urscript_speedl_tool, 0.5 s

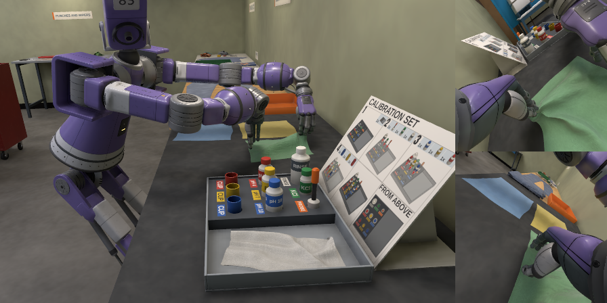R 76 443 1236, 0 100 1, 4 -1 100, 50, tips 18 32 125, 21 95 126, 4 99 125, -13 100 121. L 279 413 1274, 0 100 0, -5 0 100, 0, tips 15 -44 124, 23 -50 125, 7 -50 125, -13 -47 122. Base. Camera 480, -1 36 93, 100 3 0

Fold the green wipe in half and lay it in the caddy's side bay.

speedl(in_tool([-0.001, 0.002, 0.013, 0.01, 0.01, 0.00]), a=5) # right
rq_move(120) # right
set_thumb([0.000, 0.000, 0.000]) # right
set_index([0.000, 0.004, 0.000]) # right
set_middle([0.000, 0.000, 0.000]) # right
set_ring([0.000, 0.000, 0.000]) # right
speedl(in_tool([0.000, 0.000, 0.000, 0.00, 0.00, 0.00]), a=5) # left
rq_move(255) # left
set_thumb([0.000, 0.000, 0.000]) # left
set_index([0.000, 0.000, 0.000]) # left
set_middle([0.000, 0.000, 0.000]) # left
set_ring([0.000, 0.000, 0.000]) # left
set_base([0.000, 0.000, 0.000])
